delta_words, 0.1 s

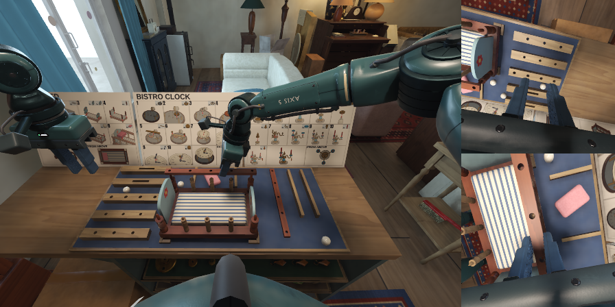R -21 399 381, -26 97 0, 0 0 100, 17. L -329 294 288, 0 100 1, -100 0 0, 28. Base. Head 0 41. Camera 560, 0 66 75, 100 0 0

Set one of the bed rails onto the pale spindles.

R down 5 tipaway 0 close 17 L right 0 B500500500 E499499
